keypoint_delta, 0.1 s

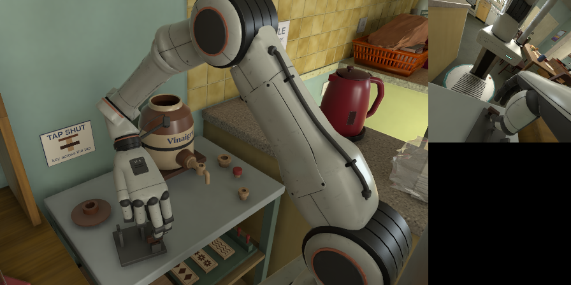R -125 598 603, 3 100 -1, 48 -2 -88, 36, tips 21 38 176, 34 95 178, 9 95 178, -14 57 94, -30 56 85. Base. Camera 699, 2 52 86, 100 -4 0

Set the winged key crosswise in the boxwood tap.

R499506494500500498495499496t500500500i500500500m500500500r500500500l500500499 B500500500
